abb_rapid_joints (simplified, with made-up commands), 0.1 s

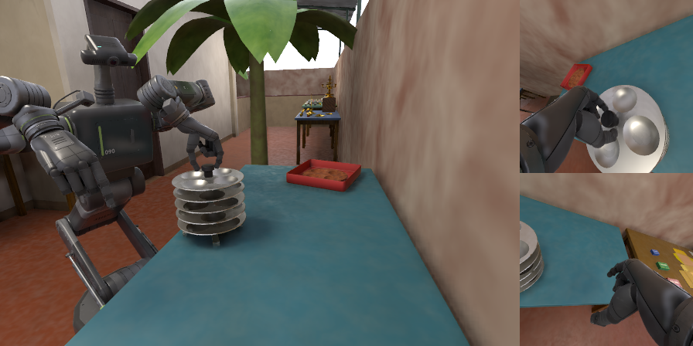R joints 105 60 -76 95 -99 72 -140, 590 -294 213, 0 21 -98, 100 -1 0, 56, tips 15 -1 124, 15 95 125, 6 44 74, -10 40 66, -22 39 59. L joints 118 -4 -97 60 77 -111 116, 589 -5 205, 0 0 -100, -51 -86 0, 24, tips 15 -19 124, 15 -73 125, 7 -43 74, -9 -40 66, -21 -39 59. Torso joints 176. Base. Camera 1155 -503 407, -58 76 -30, 80 60 -3
T_ROB_R: MoveAbsJ [104.9,60.1,-75.8,94.9,-99.2,71.9,-139.9], v10, fine, tool0;
T_ROB_R: g_MoveTo 56.0;
T_ROB_R: Set_thumb [14.8,-1.4,124.4];
T_ROB_R: Set_index [14.7,95.4,125.3];
T_ROB_R: Set_middle [6.0,43.7,74.2];
T_ROB_R: Set_ring [-10.1,39.8,66.3];
T_ROB_R: Set_little [-21.6,39.1,59.3];
T_ROB_L: MoveAbsJ [118.0,-4.4,-97.0,60.2,77.0,-110.6,116.4], v10, fine, tool0;
T_ROB_L: g_MoveTo 23.9;
T_ROB_L: Set_thumb [15.0,-19.4,124.1];
T_ROB_L: Set_index [14.7,-73.4,124.9];
T_ROB_L: Set_middle [6.6,-43.2,73.8];
T_ROB_L: Set_ring [-9.5,-39.9,65.8];
T_ROB_L: Set_little [-21.1,-38.8,59.4];
Set_torso [176.0];
Set_base [0.0,0.0,0.0];

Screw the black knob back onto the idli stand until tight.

T_ROB_R: MoveAbsJ [105.0,60.1,-75.8,95.0,-99.2,71.9,-139.8], v10, fine, tool0;
T_ROB_R: g_MoveTo 55.7;
T_ROB_R: Set_thumb [14.8,-1.6,124.3];
T_ROB_R: Set_index [14.2,94.7,125.3];
T_ROB_R: Set_middle [6.0,43.7,74.3];
T_ROB_R: Set_ring [-10.2,39.8,65.9];
T_ROB_R: Set_little [-21.4,39.1,58.7];
T_ROB_L: MoveAbsJ [117.8,-5.3,-97.1,58.5,77.2,-111.8,117.3], v80, fine, tool0;
T_ROB_L: g_MoveTo 20.0;
T_ROB_L: Set_thumb [14.9,-23.4,124.1];
T_ROB_L: Set_index [14.7,-72.6,124.9];
T_ROB_L: Set_middle [5.8,-43.2,73.0];
T_ROB_L: Set_ring [-9.5,-39.9,65.3];
T_ROB_L: Set_little [-20.9,-38.8,59.5];
